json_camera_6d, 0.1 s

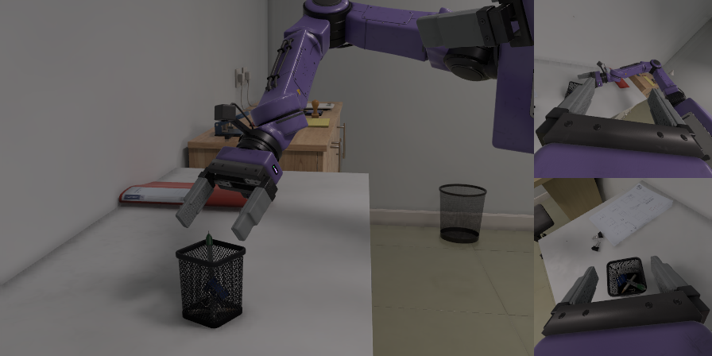R -77 62 844, -46 75 -48, -81 -13 57, 93. L 193 -163 573, -52 -12 85, 76 -52 39, 94. Camera 1119, 0 -97 -22
{"right": {"position": [-0.077, 0.062, 0.844], "rotation": [-0.367, -0.654, -0.662, -0.809, -0.127, 0.574], "gripper": 0.093}, "left": {"position": [0.193, -0.163, 0.573], "rotation": [-0.395, -0.843, -0.364, 0.758, -0.523, 0.389], "gripper": 0.094}}

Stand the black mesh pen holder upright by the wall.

{"right": {"position": [-0.080, 0.079, 0.842], "rotation": [-0.367, -0.653, -0.663, -0.809, -0.127, 0.574], "gripper": 0.094}, "left": {"position": [0.193, -0.163, 0.573], "rotation": [-0.395, -0.843, -0.365, 0.758, -0.523, 0.389], "gripper": 0.094}}
